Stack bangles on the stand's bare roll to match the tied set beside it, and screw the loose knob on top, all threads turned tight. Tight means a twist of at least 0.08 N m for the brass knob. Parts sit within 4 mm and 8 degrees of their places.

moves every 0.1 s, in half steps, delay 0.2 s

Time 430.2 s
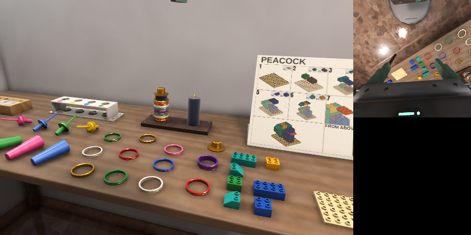C521 R511494320501600500429500570110e444436256

hold
B502501504
B508502515
B516505530
B524507544
B530510556
B534511565
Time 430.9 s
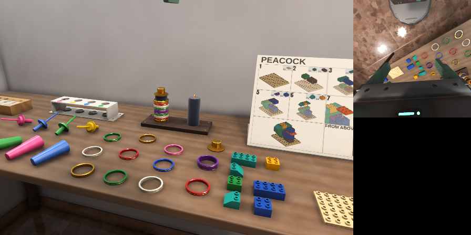C521 R508493331501600500424500565110e446436263

R500500502 B537513571
B538513573
B537513572
B535512567
B531510559
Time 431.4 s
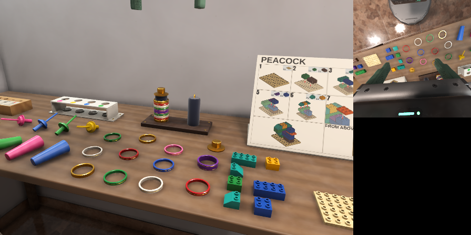C521 R492494367500600500410500543110e450436285

B525508548
B518506536
B511503521
hold
hold
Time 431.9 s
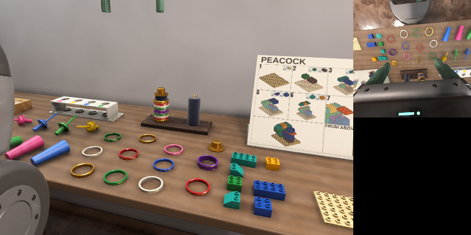C521 R476494387501600500404501527110e448436298

hold
hold
hold
R492518497496504502466
R484538494492510503500
R475562493487516505500
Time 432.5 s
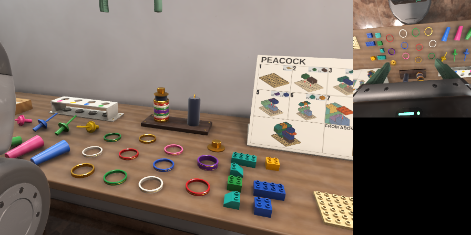C521 R477494386500600500404500528110e449436298

R467582493483520506500
R461592492481524508500
R459594492481524510500
R461594490481524510500
R459594490483524510500
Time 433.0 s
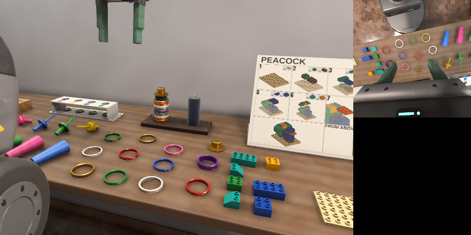C521 R468514384493599486410500544076e449436306

R459594492483524512500
R459594492485524513500
R459594492485524513500
R459592492485524515500
R458592494485526515500
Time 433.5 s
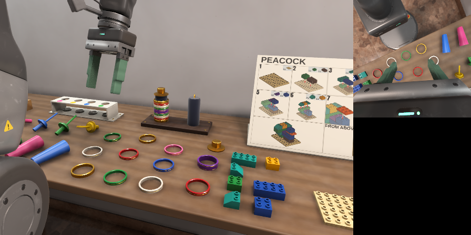C521 R457540382479594474422500563076e450439322

R458592494486526515500
R458590494488524517500
R460586494488522517500
R468568495491518513500
R478546496495512508500
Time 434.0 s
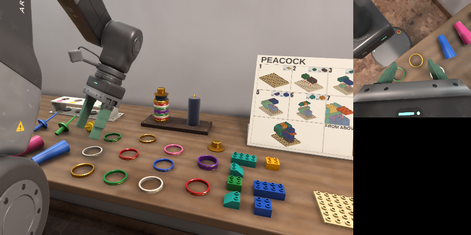C521 R446565381459585468439500579076e451446343

R490522497500506504500
hold
hold
hold
hold
